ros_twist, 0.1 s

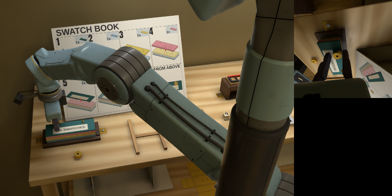R 574 439 54, 0 1 -100, 100 8 0, 30. Base. Camera -272 338 763, 77 -17 -62, -22 -98 0

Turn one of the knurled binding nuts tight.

twist: {linear: {x: -0.015, y: 0.029, z: 0.001}, angular: {x: -0.03, y: -0.02, z: 2.11}}
gripper: {position: 0.030}
cmd_vel: {linear: {x: 0.000, y: 0.000}, angular: {z: 0.00}}
